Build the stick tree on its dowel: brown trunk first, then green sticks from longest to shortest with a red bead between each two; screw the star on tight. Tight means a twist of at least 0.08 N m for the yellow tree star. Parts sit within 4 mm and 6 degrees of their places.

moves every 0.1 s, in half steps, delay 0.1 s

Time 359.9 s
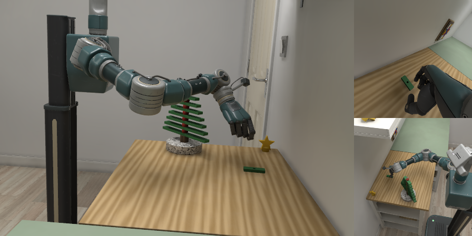C512 R563581545526596509533500406021t516521606i517573608m506543574r490540566l479539560e480539508

R520548473500540500500
R520548473500540498500
R522548473498540498500e525516540
R520544477498536500500
R515532482500528500500
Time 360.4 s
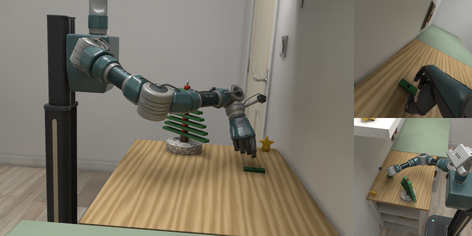C512 R569594538527596500499500400021t516521606i517573608m506543574r490540566l479539560e485545517

R508520489500518500500
R503508494
R500502500498504498500
hold
hold
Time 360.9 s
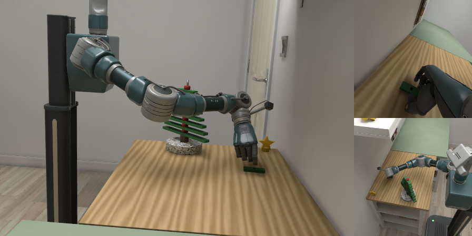C512 R571598535527596496487500401021t516521606i517573608m506543574r490540566l479539560e488547521

hold
hold
hold
R498496502
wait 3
R497508495
R495520491
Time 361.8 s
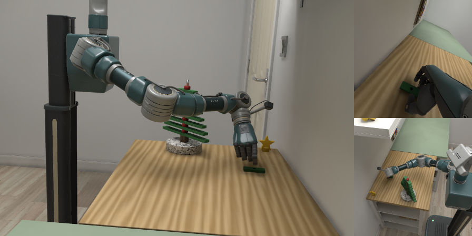C512 R571598535528596496487500401021t516521606i517573608m506543574r490540566l479539560e488547521

R495530491
R496530497
R498522502
R498512502t501503500i501497499
R498506502500500500500t501505500i501494499
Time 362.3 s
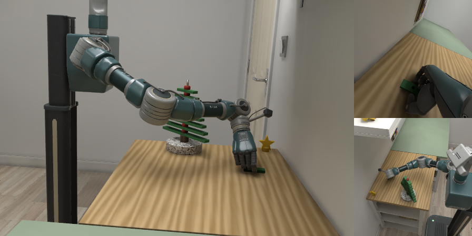C512 R570604534528596496487500401021t516522606i517573608m506543574r490540566l479539560e487549522

R498506502
Ri500495500
Ri500496500
Rt500501500i500496500
Rt500502500i500495500
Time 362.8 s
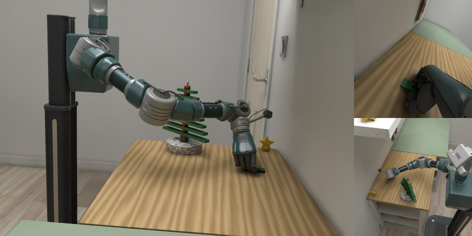C512 R570605534527596496487500401013t517526606i517565607m506543574r490540566l479539560e487550522

Rt500504500
Rt500501501i500499500
Rt500502500i500498499m500500499l500500499
Rt500504499i501496498m500500497r500500497l500500497
R498500500t500504498i501495497
R498488502t500505498i501493497m500500497r500500497l501500497
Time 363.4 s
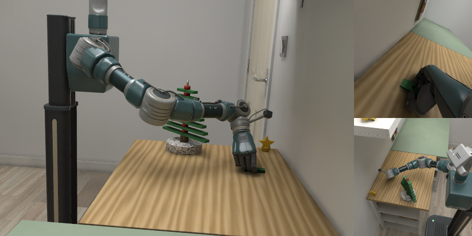C512 R570605534527596497487500401010t518528606i518564608m506543573r490540565l479539559e487550522

R500468502500498500500m501500497r500500497l501501498
R505444509500490500500t500503499i501495498m501500497l501501498e506472487
R512426518500476500500t500501499i501496499m500500497r500500497l500500498
R517424525500466500500r500501498l500500498
R520434527500462500500m500501499
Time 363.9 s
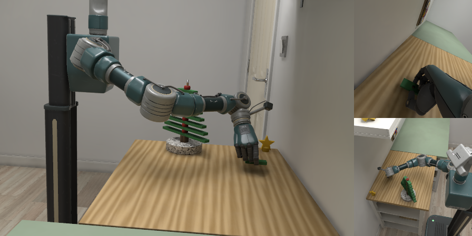C512 R571596535527596498495500400009t518529606i518564608m507543568r491540561l479540555e487546519

R516446529500460500500r499501500l500501500
R504452527500458500500
R492454527500458500500
R482458528500458500500
R475460531500458500500e475478464
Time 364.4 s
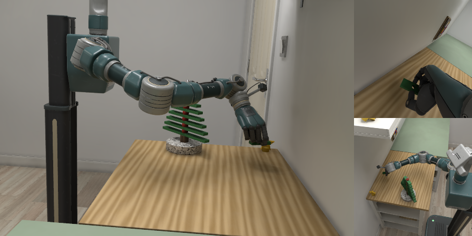C512 R574582542526596508529500404010t518529606i518564608m507544567r490541560l479541554e485540514

R472458528500458500500
R470458528500458500500
R467460530500458502500
R463462529500458502500
R461462529502458500500
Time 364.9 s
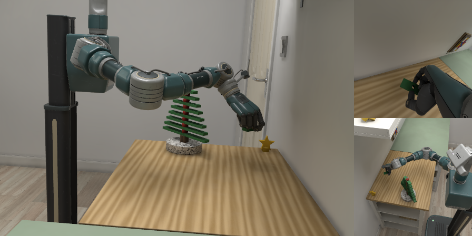C512 R567572549522596516562499421010t518529606i518564608m507544567r490541560l479541554e479535505

R460462528502458500500
R459462530502458500500i500496498m500500501
R459460530500458500500
R458460528500458500500e469476473
R456462528500458502500
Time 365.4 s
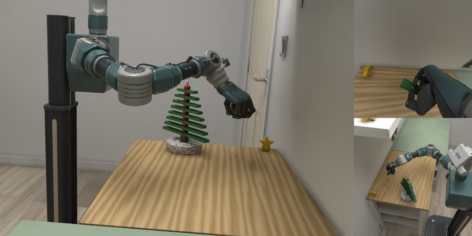C512 R557562556514596523586500449010t518529606i518564608m507544568r490541560l479541554e471531498

R455464530500458502500t500502499
R455464530502458500500m500500499
R455462530502458500500t499501499
R455462530500458500500t499502499
R457462530500458500500t499501499
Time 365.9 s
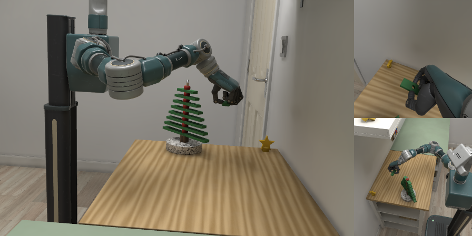C512 R546553563505596527598500483010t518529606i518564608m507544567r490541560l479541554e465527493

R457462530500458502500m500500501
R455462530500458502500t500502499
R455464532500456502500t500501499
R455464532502458500500
R455462532502458500500t500502499
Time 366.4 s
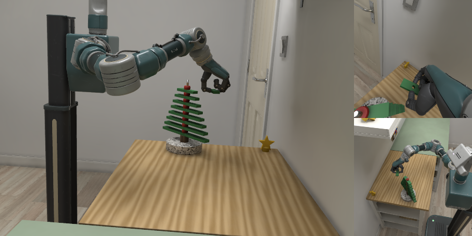C512 R535544570495596526598500519010t518529606i518564608m507544568r490541560l479541554e463524492

R455462530500458500500
R455462530500458502500
R457464532500458502500i501495498m500500499
R461468529502462500500e513488508
R471476520500472500500m500500498r500501499l500500499
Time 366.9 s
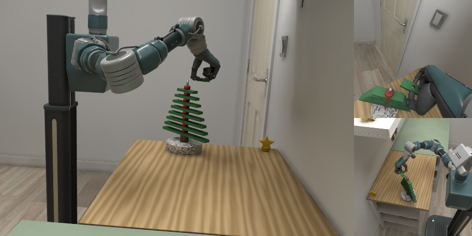C512 R524534577486596523585500553010t518529607i518564608m507544568r490541560l479541554e465522493

R482484512500484500500i501496498m500500499
R489490508500490502500t499501499l501500500
R493494507m500500501r500500501
R495496505500498500500
hold
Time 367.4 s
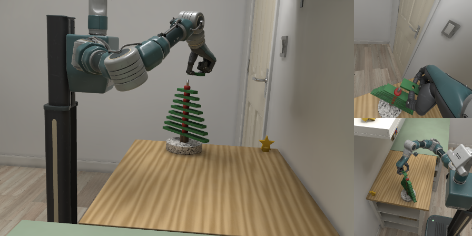C512 R519531580482596521575500566010t517529606i518564608m507544566r490542559l479541554e467520494

hold
R498500502
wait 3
R482506512
R469514520500502500500
R462518525
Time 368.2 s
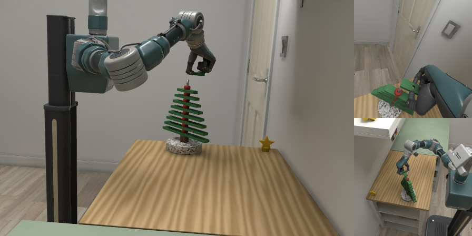C512 R518531581482596521576500566010t517529606i518564608m507544567r490542560l479541554e466520493

R468516524500502500500
R480514515500502500500
R491514507
R498514502
R498512502
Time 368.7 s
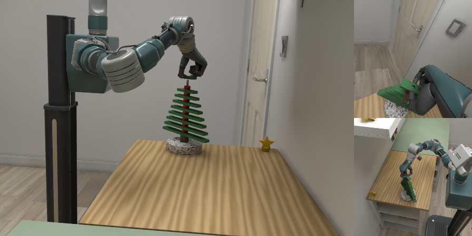C512 R512535585482596521577500564010t517529606i518564608m507544567r490542560l479541554e464522492

hold
R497502504
hold
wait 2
R500506502
R500512502
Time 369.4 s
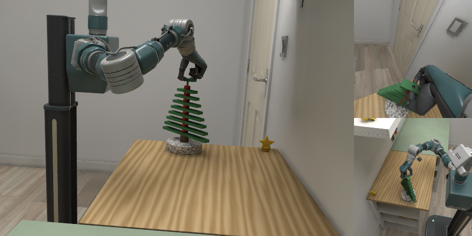C512 R512537585482596521577500564010t517529606i518564608m507544567r490542560l479541554e464522492

R500514502
R498512502
R498510502t500502499i500496499
hold
hold
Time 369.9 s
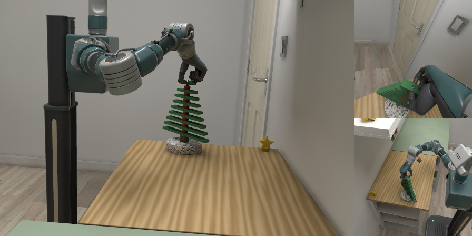C512 R512540585482596521577500564010t517529606i518564608m507544567r490542560l479541554e463523492

hold
R497502504
R498506502t500501499i500497499
R498508502i500499500
Rt500499500i500501500
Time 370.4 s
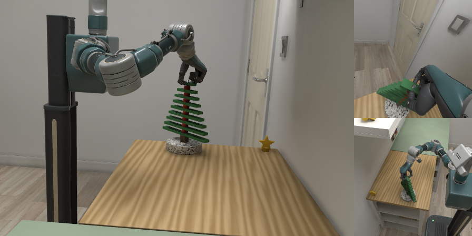C512 R512541585482596521577500564010t517529606i518564608m507544567r490542560l479541554e463524492

R497502504t500498500i500501500
Rt500497500i500502499
Rt500497500i500502499
Rt499495500i499506499m500500501r500500501l500500501
Rt499495500i499506500m500499504r500500502l500499502
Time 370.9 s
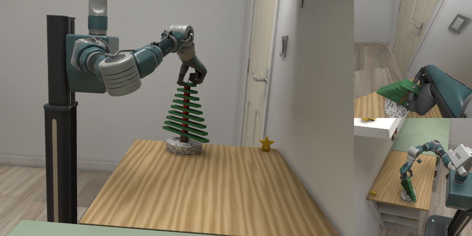C512 R512541585482596521577500564015t518525606i517567608m507544567r490542560l479541554e463524492

Rm500499505r500500503l500498503
Rt500499500i500501500m500500505l500498503
R500488500t499495500i499505500r500500502
R503474494t499493502i499507501r500500502l500500502
R507454491m500500501
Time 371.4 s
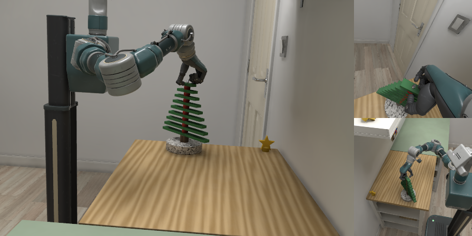C512 R513540584482596521577500564025t516519607i516574608m507544573r490541563l478539558e463524492

R512440488
R512440488r500499501l501500501
R510452489
R503470494r500499501
hold
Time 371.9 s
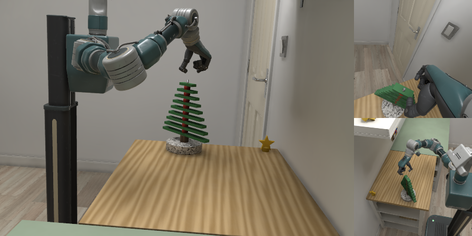C512 R515528581482596521577500564032t516514608i516579609m507544574r490541565l479539560e466520493

hold
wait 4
R499502504
hold
hold
R498498502
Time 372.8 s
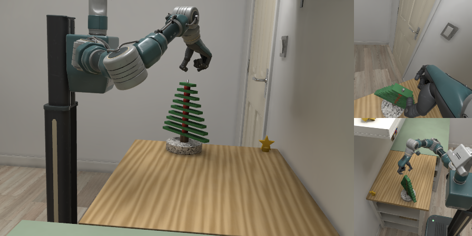C512 R516527581482596521577500564032t516514608i516579609m507544574r490540566l479539560e466519493

hold
Ri500501501
Rt500498504i500504506m499500505
Rt503491512i502513514m498504524
Rt500482514i506521514m498528544
Rt500478510i507520508m501551544
Rt500483504i504509503m503557526
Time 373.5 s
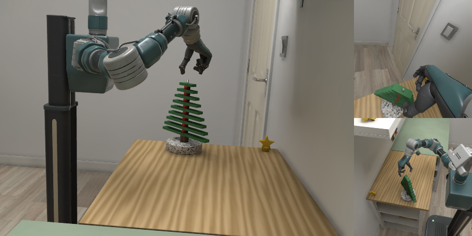C512 R516527581482596521577500564051t518505620i518594622m505548600r490540566l479539560e466519493

Rt500492501i503501501m501534507
Rt499497500i502502500m500517500
hold
R502502502t498503501i500496501m500496500
R515506506496496497500t499509501i500489501m500489500
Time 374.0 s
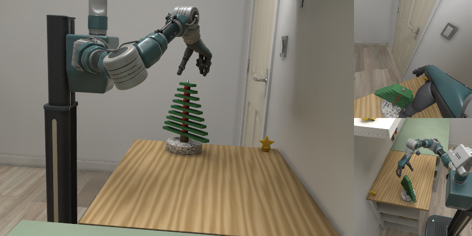C512 R516527581482596521577500564096t516488623i524605625m506605626r490540566l479539560e466519493

R537512511495492495500t499514501i500489500e524498516
R562522517491486493500t500513500m500489500
R582530518490480488500t500511500i500493499m500489500
R594540522488476486500t500511500i500489500m500488500
R598544522486476484500t500513500i500488500m500488500
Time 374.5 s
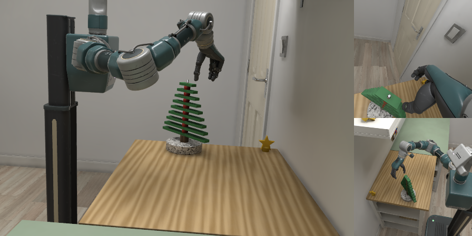C512 R527531583485598515570500571070t515505624i523591625m506589626r490540566l479539560e474520499

R596548522486476484500t500511500i500488500m500488500
R594550522488474482500t500510500i500488500m500489500
R592556519488474482500t500508500i500495500m500494500
R592560519488474482500t500502500i500495500m500496500e541514552
R588564519491476480500i500499500
